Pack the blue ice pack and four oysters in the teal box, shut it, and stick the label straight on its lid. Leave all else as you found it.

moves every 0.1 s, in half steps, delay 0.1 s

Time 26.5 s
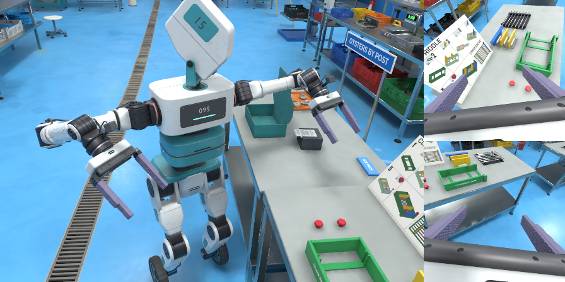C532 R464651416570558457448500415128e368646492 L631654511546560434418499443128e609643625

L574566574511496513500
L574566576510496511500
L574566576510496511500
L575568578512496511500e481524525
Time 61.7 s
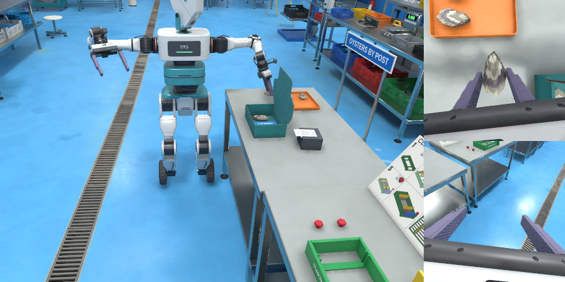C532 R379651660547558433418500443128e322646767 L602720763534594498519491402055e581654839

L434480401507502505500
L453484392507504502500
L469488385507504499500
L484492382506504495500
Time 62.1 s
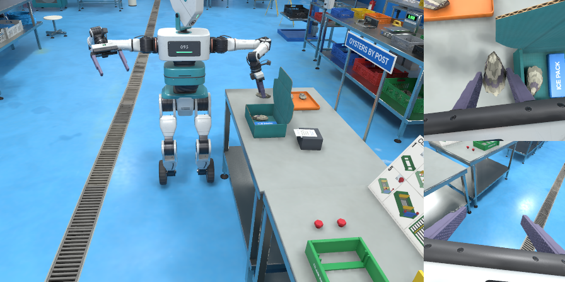C532 R379651660547558433418500443128e322646767 L587716742531595503517497401055e594651810

L493496379503504492500
L500498378500506492500e485482373
L504500377500506492500e476482381
L509502376499506490500e468486391
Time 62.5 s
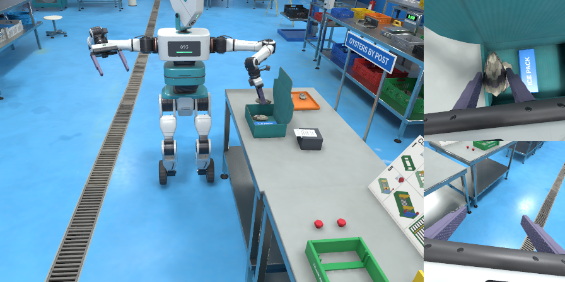C532 R379651660547558433418500443128e322646767 L585715716536593506514501401055e595646778

L511506379499504490500e458492392
L511506379499504490500
L511508384498504489500
L507506407496504490500
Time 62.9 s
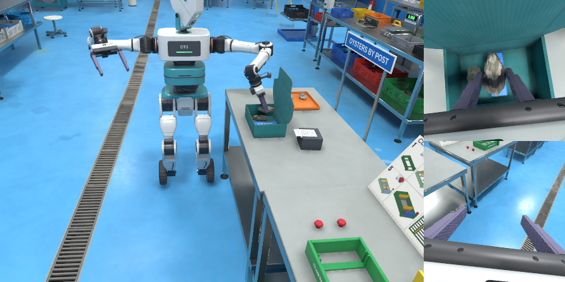C532 R379651660547558433418500443128e322645767 L587716686543590507512502401055e583645749

L505504434499504493500
L505502463499502496500
hold
hold
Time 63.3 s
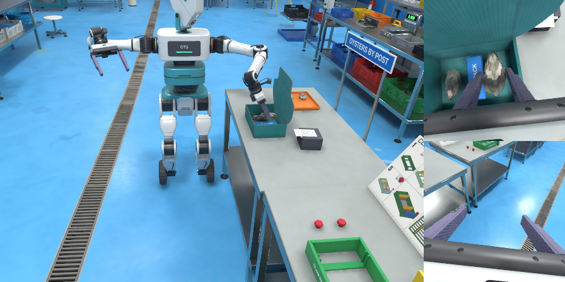C532 R379651660547558433418500443128e322645767 L587717674547588506511501401055e577646741

hold
hold
hold
L500524500
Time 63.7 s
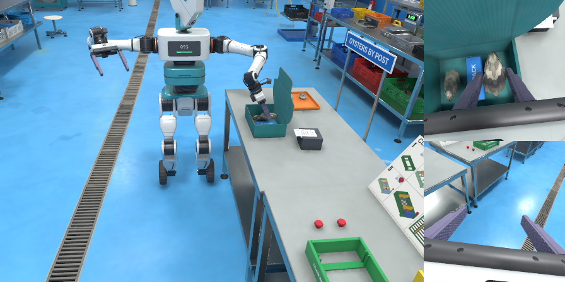C532 R379651660547558433418500443128e322645767 L588717674547588505510500401055e577646742

L503552500
L503572500
L503578500
L503566500
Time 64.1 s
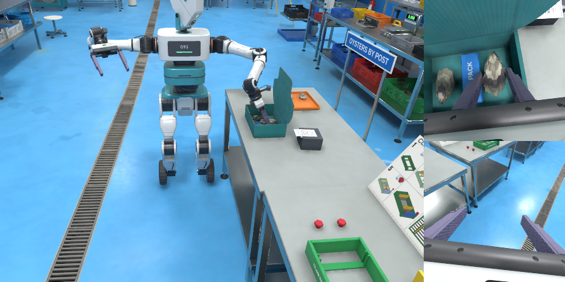C532 R379651660547558433418500443128e322645767 L588731674547588506511501401055e576652740

L500550500
L500536500
L500528500500500500513
L500514500
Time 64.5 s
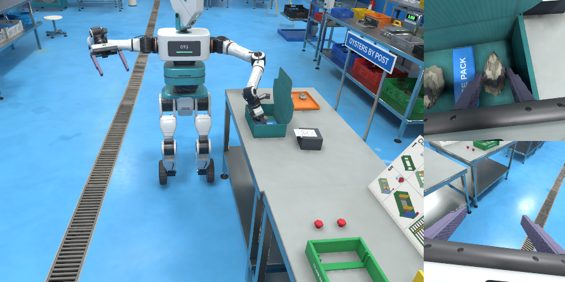C532 R379651660547558433418500443128e322645767 L588740674547588506511501401055e574656739

L500504500
hold
hold
hold
L500472500
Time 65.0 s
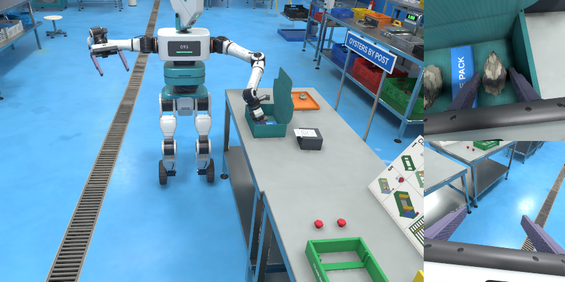C532 R379651660547558433418500443128e322645767 L588741674547588506511501401068e574656739

L499440501499500501514e512466508
L498410507
L499398520499496501500
L499410547498490504500
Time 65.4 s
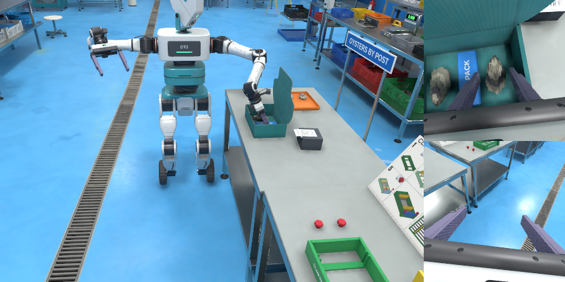C532 R379651660547558433418500443128e322646767 L588729675546588505510500401068e577650741

L499434579495484507500
L499460603494480508500
L497478616495476510500
L497492622495474510500
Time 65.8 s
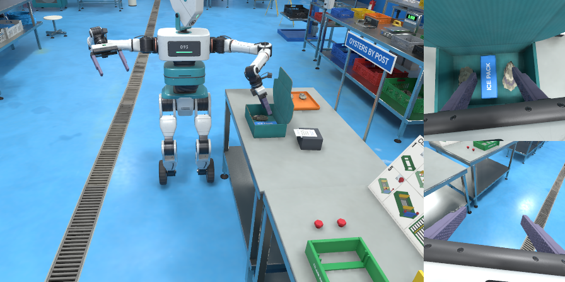C532 R379651660547557433418500443128e322646767 L588714690542591505521496402082e587644756

L500496622495472510500
L500498622495472510500
L501498623495472510500
L504498623497470508500
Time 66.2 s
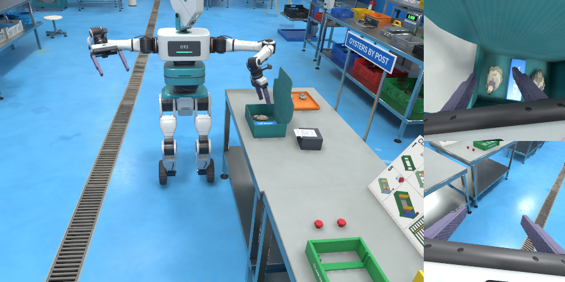C532 R379651660547557433418500443128e322646767 L588712719533594508542493409082e596647786

L506496622498468507500
L511494622500466506500e487518620
L518494621500464506500e478526618
L530496616500462506500e469518617
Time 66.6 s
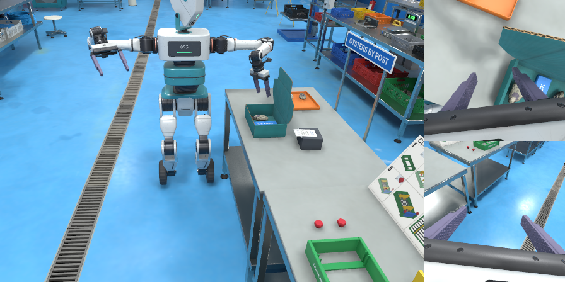C532 R379651660547558433418500443128e322646767 L590711746527596512562493422082e594651812

L544498611501460504500e463490604
Re500498500 L563504602506458503500e464462582
L579508587508458503500e472454552
L591512576510460502500
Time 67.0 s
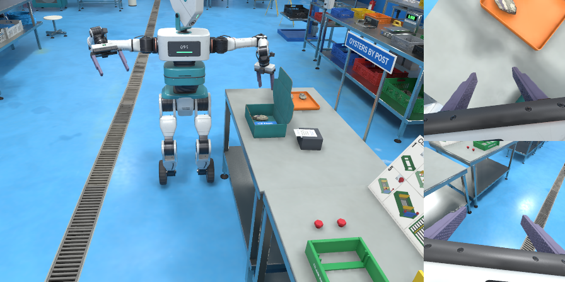C532 R379651660547557433418500443128e322646767 L599711767519596519581495441082e587648829

L597514568510460502500
L599516561511462501500
L601516560513464499500
L602516559514464498500e520502463
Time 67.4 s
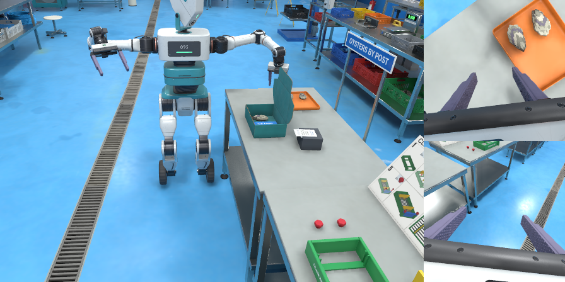C532 R379651660547557433418500443128e322646767 L619713782509595530595501468082e586644832

L601518560516464496500e523508454
L595526560517466495500e525508445
L585534555516470494500e525510439
L557542542512480495500e518514454
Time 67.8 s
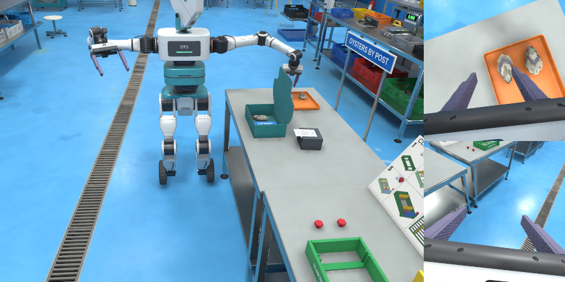C532 R379651660547557433418500443128e322645767 L641718796499591542600502496082e591644822

L530542527507492496500
L512528510503498497500
L504510502
hold
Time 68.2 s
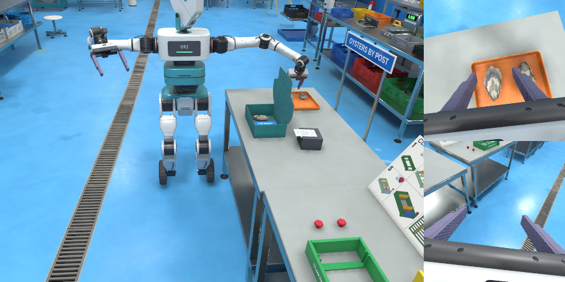C532 R379651660547557433418500443128e322645767 L649725803496588547600501506082e593646814

hold
L494510484499500499492
L487522474499498499500
L488532481
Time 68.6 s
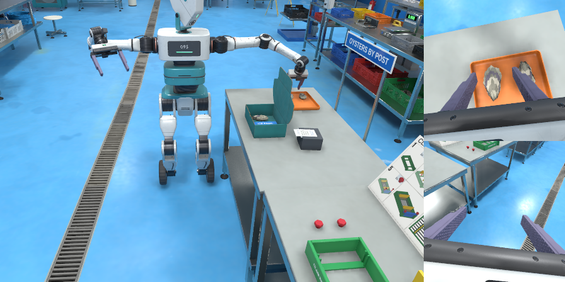C532 R379651660547558433418500443128e322645767 L649726802497588547600500506082e593647814

L494538497
L498538504
L500536506
L500534508
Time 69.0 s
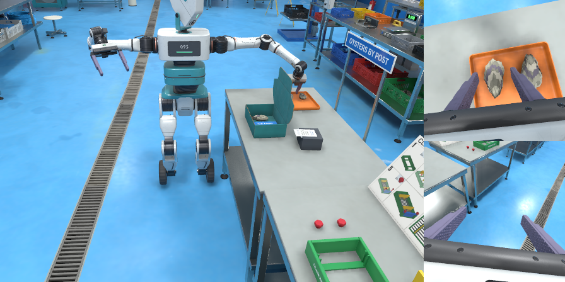C532 R379651660547558433418500443128e322645767 L647734800497588547600500507074e594647811

L500530508
L501518504
hold
L500500500
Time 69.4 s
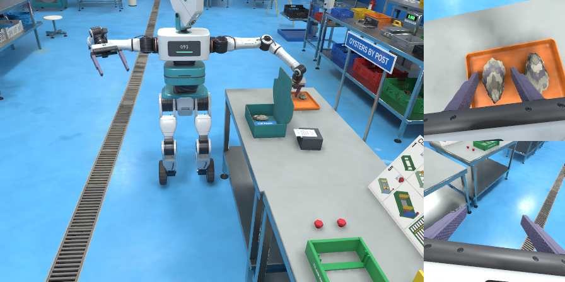C532 R379651660547558433418500443128e322645767 L647740801497588547600500507074e595648809

L500500500500500500468
L500500500
hold
hold
hold
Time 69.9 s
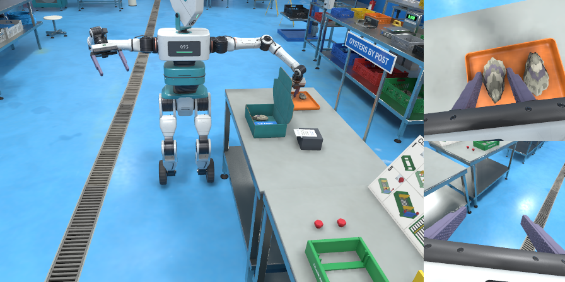C532 R379651660547558433418500443128e322645767 L647740801497588547600500507055e595648809

hold
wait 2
L492472494497502500500
L481444485496508501500
L458430468489518502500
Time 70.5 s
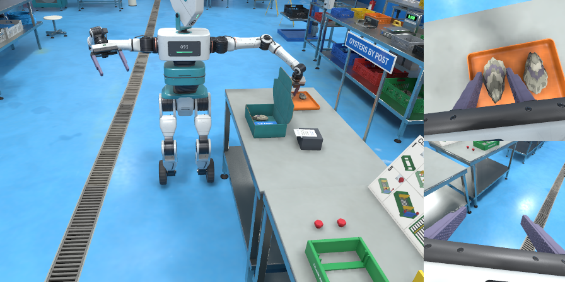C532 R380651660547558433418500443128e322645767 L645734800498589545600500504055e593646814

L434430449484526504500e472488574
L418438440481532503500e470494571
L408450432480538505500e473494554
L404460430480540505500e477498543
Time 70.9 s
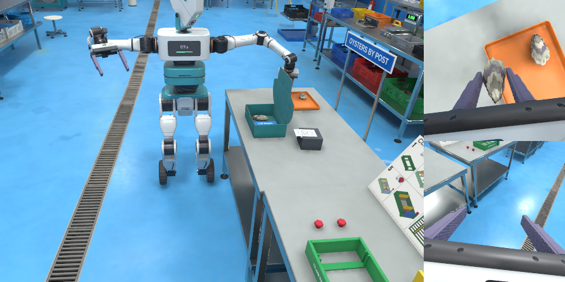C532 R379651660547558433418500443128e322645767 L629721787507595532598500480055e587644829

L401464430483540505500e481502533
L400466429484542501500e489504518
L401468427486544499500e497504503
L406472421490546498500e512508481
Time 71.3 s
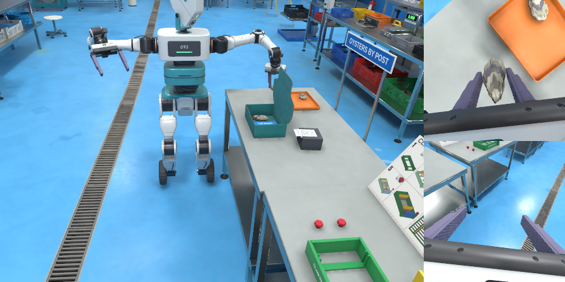C532 R379651660547558433418500443128e322646767 L610714774515597519589496454055e584644834

L412476412494548497500
L428486400497548494500
L446498390502548493500
L464506381506548492500
